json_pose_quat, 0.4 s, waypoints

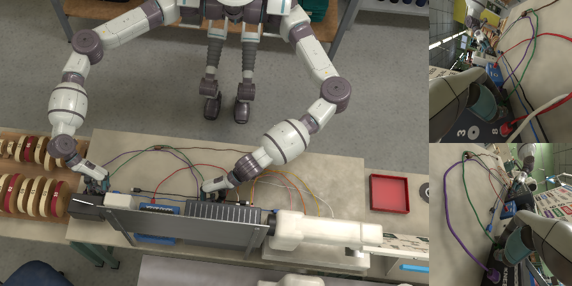R 965 -442 52, 57 7 -82, 2 100 10, 4, tips 22 41 153, 25 74 155, 9 56 78. L 960 9 56, 58 -6 -81, -4 99 -10, 4, tips 24 -40 153, 24 -74 155, 9 -56 78. Base. Camera 1466 73 1757, -42 -4 -91, -13 99 1
{"right": {"position": [0.965, -0.442, 0.052], "rotation": [0.295, 0.026, 0.954, 0.043], "gripper": 0.004, "thumb": [0.022, 0.041, 0.153], "index": [0.025, 0.074, 0.155], "middle": [0.009, 0.056, 0.078]}, "left": {"position": [0.960, 0.009, 0.056], "rotation": [0.303, -0.035, 0.952, -0.042], "gripper": 0.004, "thumb": [0.024, -0.040, 0.153], "index": [0.024, -0.074, 0.155], "middle": [0.009, -0.056, 0.078]}, "base": [0.000, 0.000, 0.000]}

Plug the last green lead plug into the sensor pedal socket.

{"right": {"position": [0.961, -0.442, 0.059], "gripper": 0.005, "thumb": [0.022, 0.039, 0.153], "index": [0.025, 0.075, 0.155]}, "left": {"position": [0.955, 0.011, 0.061], "rotation": [0.303, -0.036, 0.951, -0.041], "gripper": 0.008, "thumb": [0.024, -0.039, 0.153], "index": [0.024, -0.076, 0.155], "middle": [0.009, -0.056, 0.079]}}
